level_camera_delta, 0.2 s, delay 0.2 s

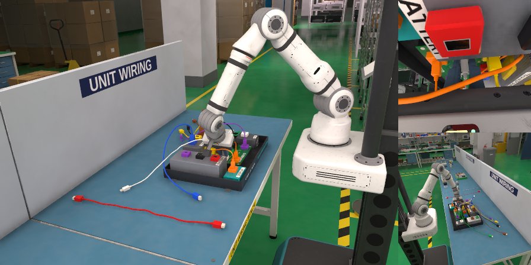R 75 571 1215, 22 81 54, -92 -1 39, 13. Base. Camera 636, -1 37 93, 100 4 0

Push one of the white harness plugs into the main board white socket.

R500500500499500501517 B500500500
